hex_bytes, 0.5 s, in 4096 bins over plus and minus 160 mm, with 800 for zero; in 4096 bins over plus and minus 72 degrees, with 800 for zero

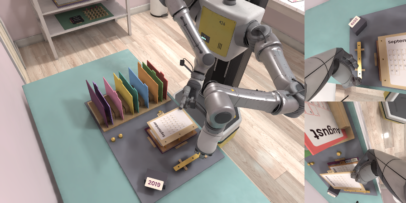R 134 783 662, -42 14 -90, 1 99 15, 0, tips 18 45 133, 18 57 135, 7 49 68, -11 46 60. L 203 759 471, 24 83 50, 34 -56 76, 32, tips 15 -27 134, 25 -75 135, 7 -75 135, -11 -44 71. Base. Camera 853, 0 75 67, 100 -1 0

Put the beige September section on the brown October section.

7FF83180D7E88037E6FFF800800800800800800800800800800800800800800800800800800B01800800800800800800800800800800800800800800800
